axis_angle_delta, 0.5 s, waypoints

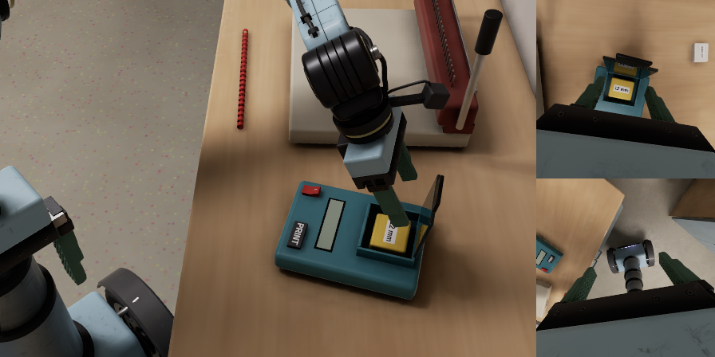R 417 -27 305, 0 0 -100, 0 -100 0, 110. L 486 436 137, 40 24 -88, 52 -85 1, 71. Camera 755 -42 763, -49 44 -75, 68 74 -1

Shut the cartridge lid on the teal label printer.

right position: 0.0 0.0 0.0
left position: 1.0 0.5 1.7; gripper: 6.8
